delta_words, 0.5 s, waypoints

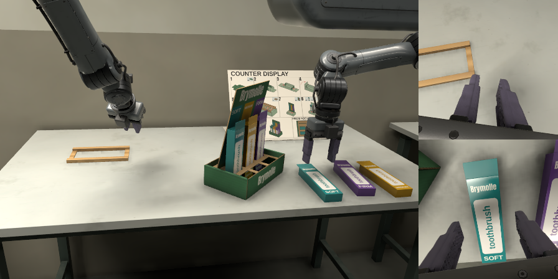R 344 397 952, -3 100 1, 97 2 22, 74. L -227 334 1009, 1 72 69, 98 14 -16, 26. Base. Camera 481, 1 34 94, 100 -3 0

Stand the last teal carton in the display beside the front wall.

R right 6 down 9 near 7 tipnear 1 cw 1 tipright 1 L right 0 B500500500
